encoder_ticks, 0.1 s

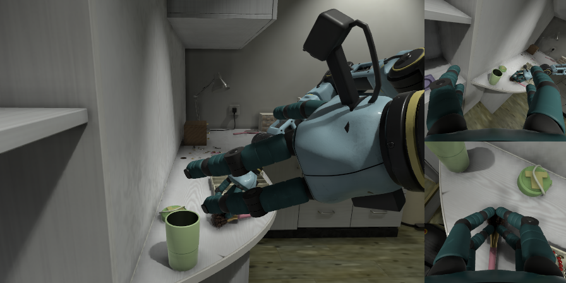R joints 44 92 -81 110 -100 17 -99, 449 -391 45, 56 24 -79, 46 -89 6, 0, tips 19 -8 131, 19 9 131, -19 9 132, -19 -10 132. L joints 14 18 -12 137 -126 70 -83, 453 30 326, 53 -80 -27, -73 -60 32, 112, tips 19 66 131, 19 -66 131, -19 -66 131, -19 66 131. Torso joints 679. Camera 505 294 399, -3 -97 -22, -100 3 1
2548,3094,1128,3297,910,2243,925,0,19,-8,131,19,9,131,-19,9,132,-19,-10,132,2210,2254,1907,3604,619,2848,1103,112,19,66,131,19,-66,131,-19,-66,131,-19,66,131,679

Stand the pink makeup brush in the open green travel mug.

2537,3080,1118,3271,935,2231,892,10,19,-17,131,19,17,131,-19,18,131,-19,-18,131,2217,2251,1901,3598,615,2849,1105,112,19,66,131,19,-66,131,-19,-66,131,-19,66,131,678
